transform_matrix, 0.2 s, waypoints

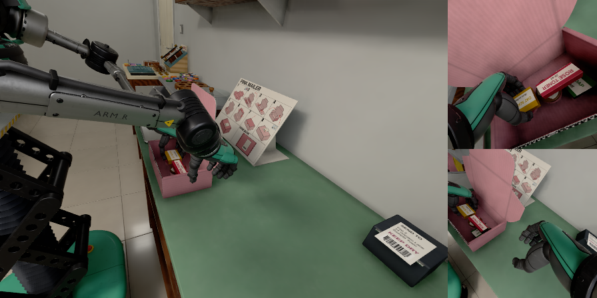R 468 -326 170, -11 27 -96, 93 38 0, 43, tips 15 18 125, 21 76 125, 4 76 125, -12 77 122, -27 78 109. L 472 -26 43, -1 -1 -100, -100 -1 1, 48, tips 15 -13 124, 21 -76 126, 4 -76 126, -12 -76 122, -27 -71 109. Base. Camera 312 -688 457, 43 76 -49, 89 -44 9
right matrix: -0.361 0.926 -0.115 0.468 0.885 0.378 0.272 -0.326 0.295 -0.004 -0.955 0.170; gripper: 0.043; thumb: 0.015 0.018 0.125; index: 0.021 0.076 0.125; middle: 0.004 0.076 0.125; ring: -0.012 0.077 0.122; little: -0.027 0.078 0.109
left matrix: 0.006 -1.000 -0.007 0.472 -1.000 -0.006 -0.007 -0.026 0.007 0.007 -1.000 0.043; gripper: 0.048; thumb: 0.015 -0.013 0.124; index: 0.021 -0.076 0.126; middle: 0.004 -0.076 0.126; ring: -0.012 -0.076 0.122; little: -0.027 -0.071 0.109
base: 0.000 0.000 0.000

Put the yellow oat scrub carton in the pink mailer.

right matrix: -0.245 0.967 -0.074 0.487 0.863 0.252 0.438 -0.318 0.442 0.043 -0.896 0.173; gripper: 0.044; index: 0.021 0.077 0.125; ring: -0.012 0.076 0.121
left matrix: 0.005 -1.000 -0.009 0.472 -1.000 -0.005 -0.007 -0.048 0.007 0.009 -1.000 0.049; gripper: 0.061; thumb: 0.015 -0.007 0.124; index: 0.021 -0.084 0.126; middle: 0.004 -0.084 0.126; ring: -0.012 -0.085 0.122; little: -0.027 -0.085 0.109
